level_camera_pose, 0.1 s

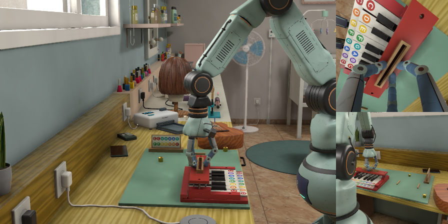R 93 431 1339, 1 100 -1, -100 1 10, 23, tips 0 -21 146, 16 10 145, -16 10 145. Base. Camera 521, 0 20 98, 100 1 0
R523608585501600499400501510023t500500500i500500500m500500500 B500500500

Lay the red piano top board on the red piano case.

R523609585501600499400501510008t500517492i495489496m505489496
